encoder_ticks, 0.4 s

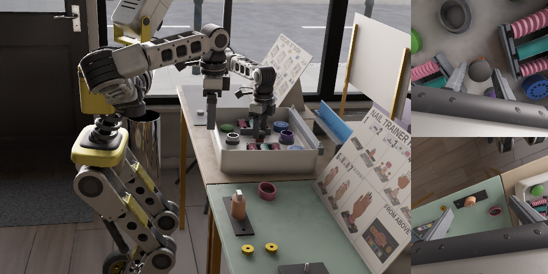R joints 11 117 13 117 -55 99 -150, 295 -360 265, 0 0 -100, 0 100 0, 110. L joints 85 11 -84 77 84 -94 35, 481 3 63, 0 0 -100, 51 86 0, 51. Torso joints 346. Base. Camera 260 -1531 740, 2 91 -42, 100 0 4
2178,3375,2199,3376,1423,3174,341,110,3014,2168,1091,2924,3002,983,2448,51,346,0,0,2048

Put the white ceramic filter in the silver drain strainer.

2179,3374,2199,3376,1423,3174,342,110,3030,2177,1106,2939,3015,962,2454,56,346,0,0,2048
